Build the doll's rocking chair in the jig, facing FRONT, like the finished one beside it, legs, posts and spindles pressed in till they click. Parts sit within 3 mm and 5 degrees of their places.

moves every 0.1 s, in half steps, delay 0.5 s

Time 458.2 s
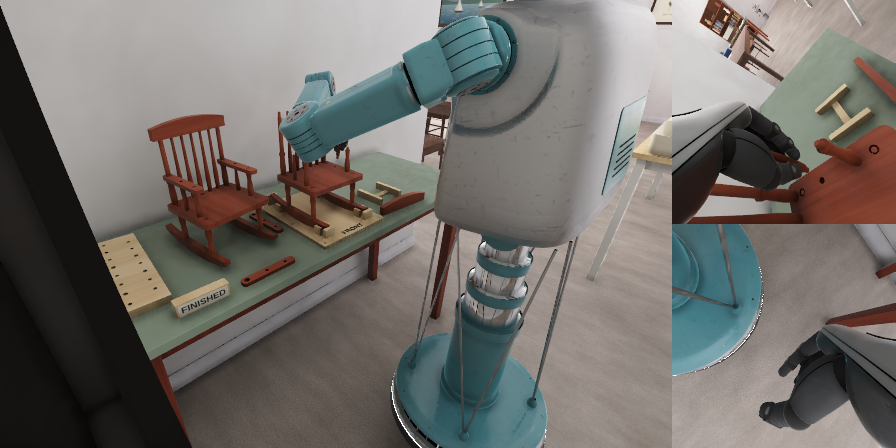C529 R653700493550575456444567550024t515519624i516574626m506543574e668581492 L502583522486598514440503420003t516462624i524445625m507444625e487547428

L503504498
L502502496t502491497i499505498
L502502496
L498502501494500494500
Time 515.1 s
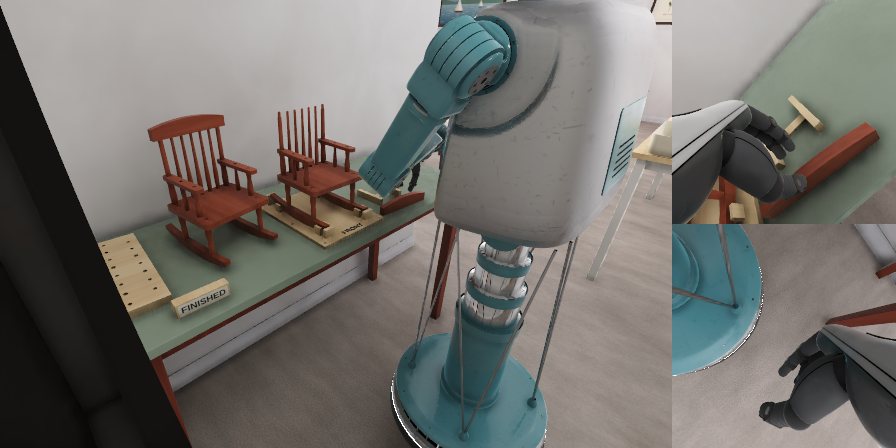C529 R653700493550575456444567550024t515519624i516574626m506543574e668581492 L557616522500600500562500422030t515476624i524431626m507431625e528574443

hold
Lt500498500i500503500m500502500
Lt500495500i500506500m500504500
hold
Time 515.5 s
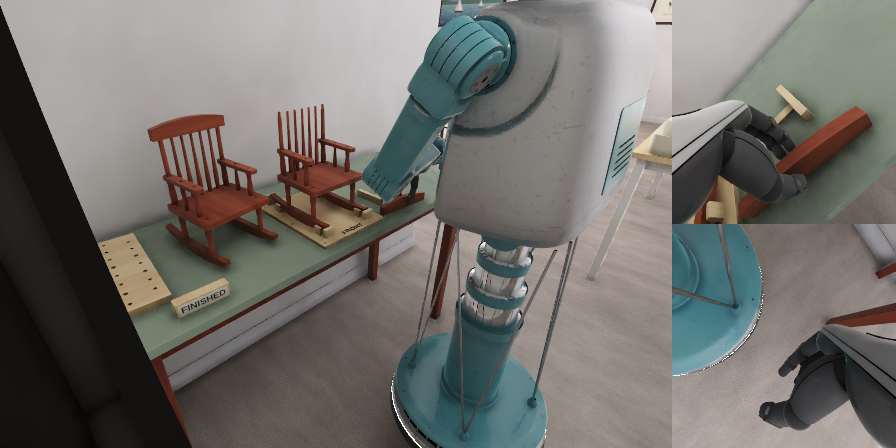C529 R653700493550575456444567550024t515519624i516574626m506543574e668581492 L556626522500600500562500421030t515476624i524431626m507431625e530575441

Lt500496500i500506499m500504500
Lt500496500i500506500m500504500
Lm500504500
Lt500497500i500505500m500504500
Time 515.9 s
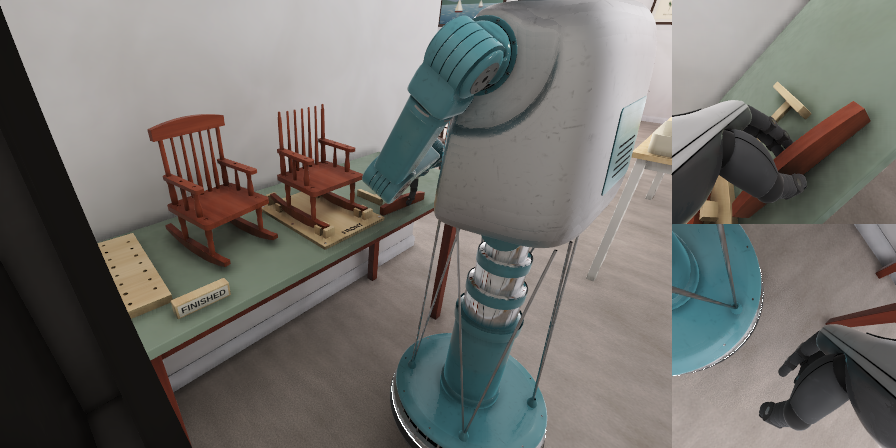C529 R653700493550575456444567550024t515519624i516574626m506543574e668581492 L557627522500600500562500421028t515475624i524432626m507432625e530576441

Lt500499500i500500499m500504500
Lt500501500m500504500
Lm500505500
Lt500493498i499504499m499502499
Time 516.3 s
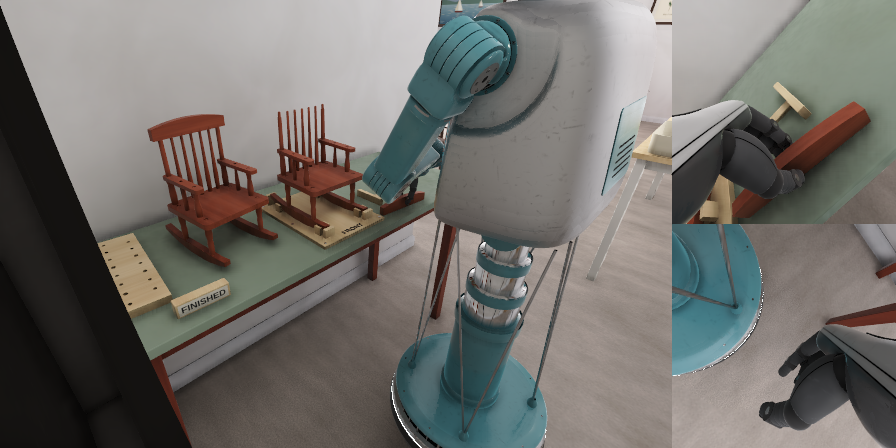C529 R653700493550575456444567550024t515519624i516574626m506543574e668581492 L556627522500600500562500421016t516470624i524439626m507437625e530576441

Lt501481495i499509498m499505497
Lt503472489i498513496m499509494
Lt503472489i498513495m499512494
Li497514495m499513494
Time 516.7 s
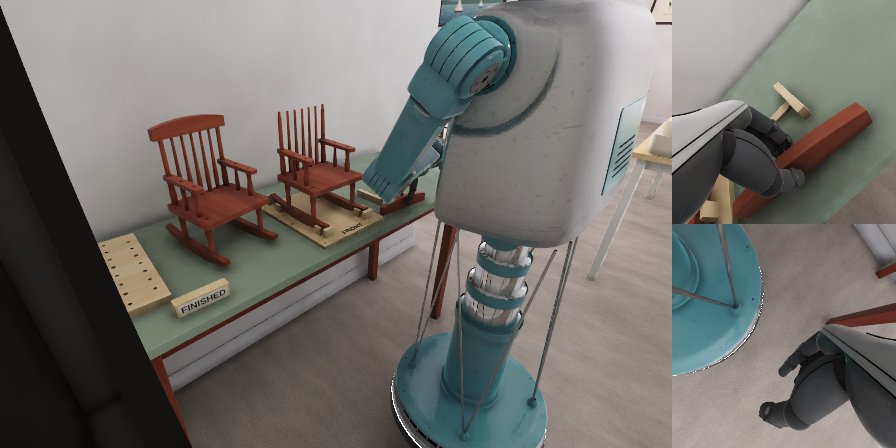C529 R653700493550575456444567550024t515519624i516574626m506543574e668581492 L556627522500600500562500421015t515470624i524440625m507441625e530576441

Li497515494
hold
hold
L500476500e490492507
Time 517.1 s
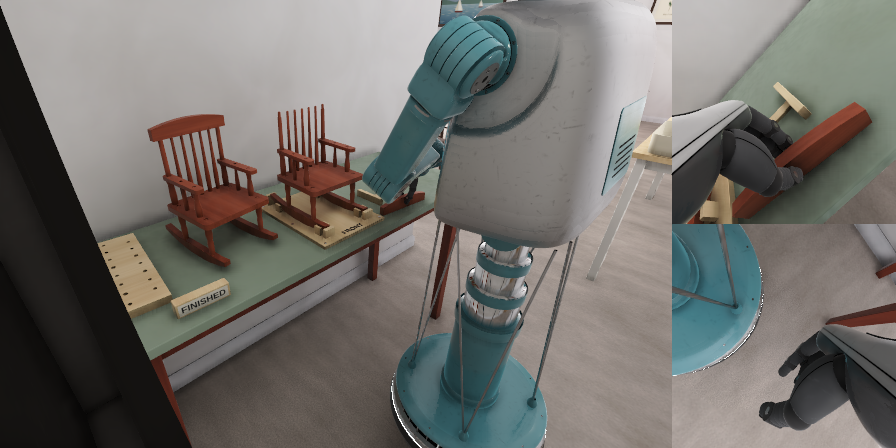C529 R653700493550575456444567550024t515519624i516574626m506543574e668581492 L556627522500600500562500421010t515467624i524441625m506441625e530576441

L500448500e484488513
L498418501
L496400500
L490392499
L484392501e471464536
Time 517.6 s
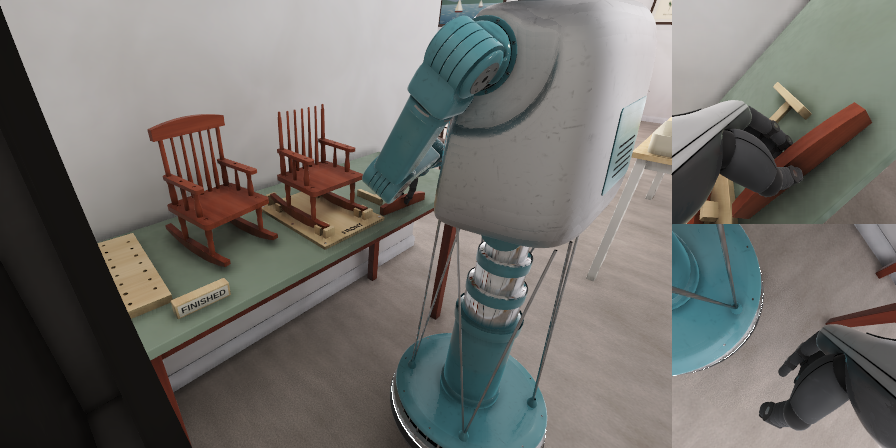C529 R653700493550575456444567550024t515519624i516574626m506543574e668581492 L556627522500600500562500421010t515467624i524442625m506441625e530576441

L478392500498500501500e461452542
L471394500e465452537
L464396500498498501500e472458530
L455400501e464448528
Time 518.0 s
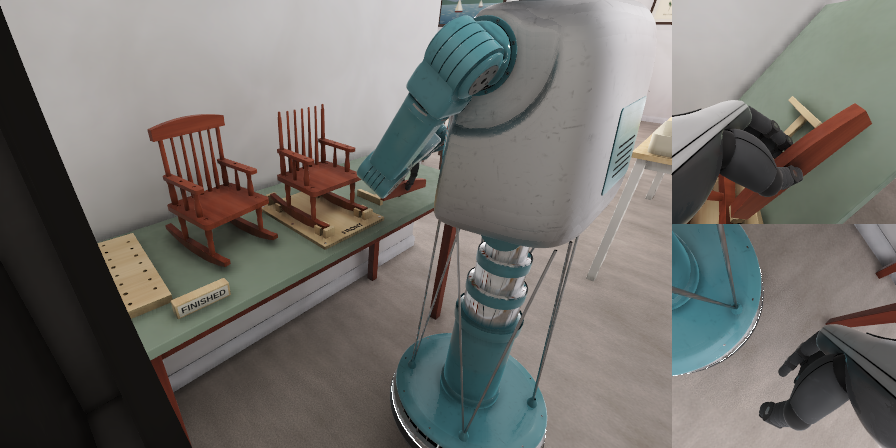C529 R653700493550575456444567550024t515519624i516574626m506543574e668581492 L556612522501600501562500421010t515467624i524442625m506442625e527573444

L444406498498498501500e440430525
L431414497e423414514
L421426492498498501500e416410495
L411440488498498501500e413410476
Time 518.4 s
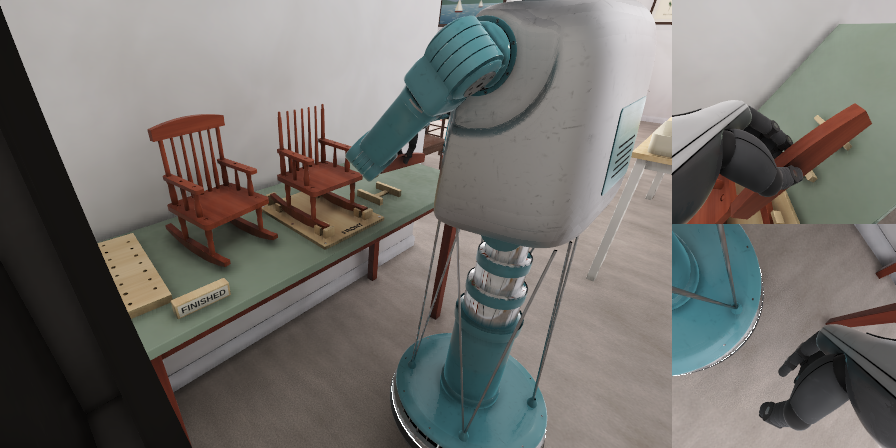C529 R653700493550575456444567550024t515519624i516574626m506543574e668581492 L552589522500600501562500421010t515467624i524442625m506442625e520565451

L403464482498498501500e413420454
L397482476498498501500e425440439
L397482474498498501500e441462435
L404472477498498501500e457472442
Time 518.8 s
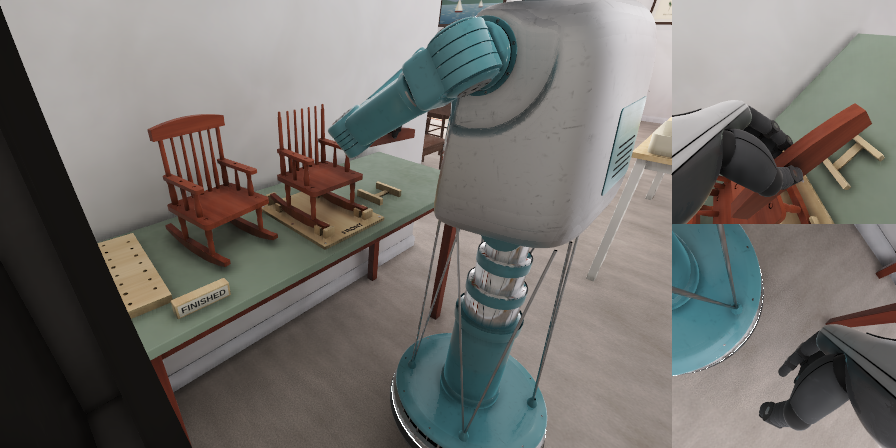C529 R653700493550575456444567550024t515519624i516574626m506543574e668581492 L540570521499600500563500422010t515467624i524442625m506442625e508551455

L421446485498496501500
L435424492499496503500
L435422502498496504500
L424434508
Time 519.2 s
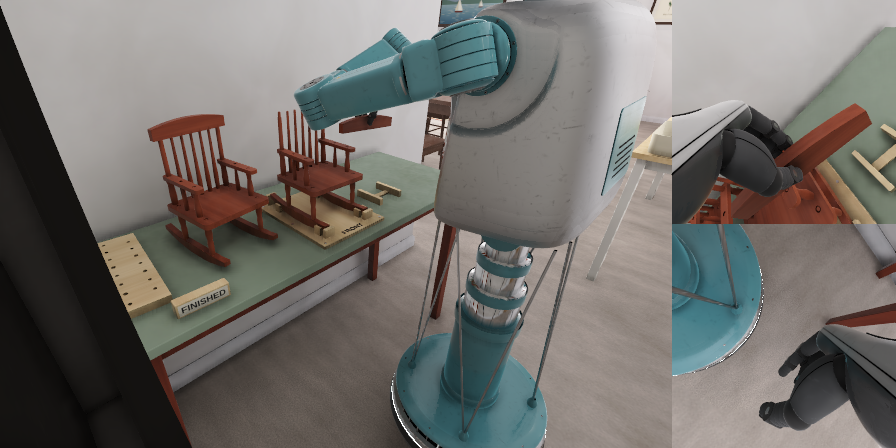C529 R653700493550575456444567550024t515519624i516574626m506543574e668581492 L520561518498600499564500423010t515467624i524442625m506442625e490535446

L410454515497496502500
L402470518
L414484518499498503500
L430494514499498503500
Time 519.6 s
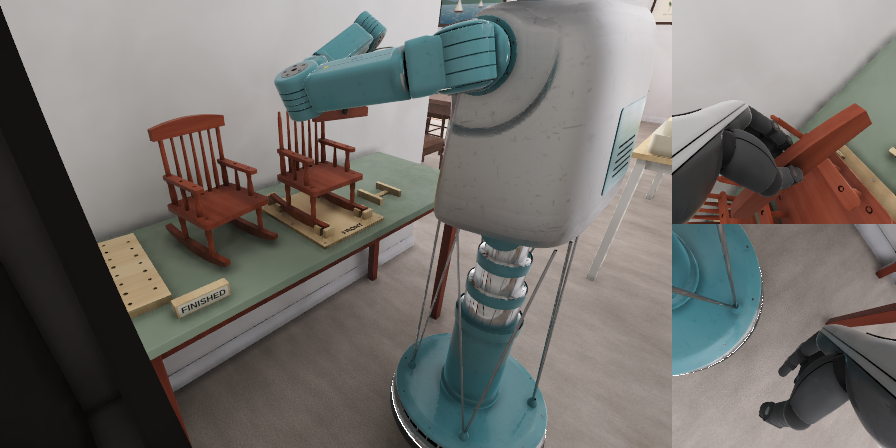C529 R653700493550575456444567550024t515519624i516574626m506543574e668581492 L502550514497600498566500424010t515467624i524442625m506442625e483528438

L462498508
L488500503
hold
hold
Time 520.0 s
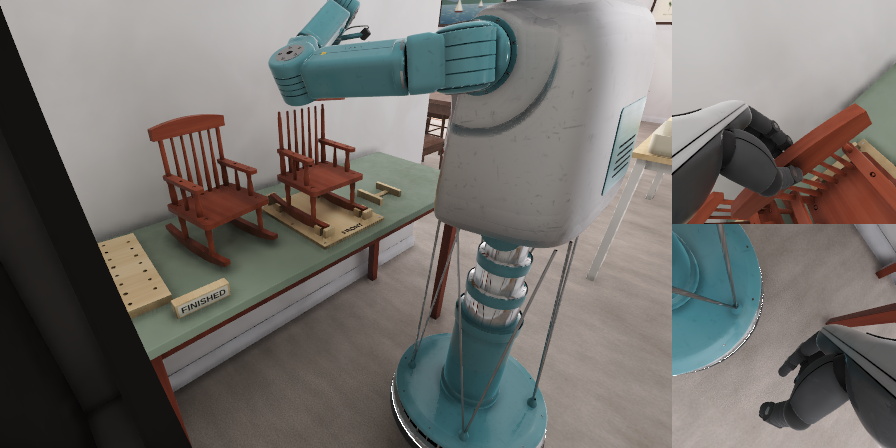C529 R653700493550575456444567550024t515519624i516574626m506543574e668581492 L484540517496600495567499426010t515467624i524442625m506442625e482520437

Li497516493m500512494
hold
L501500502
hold
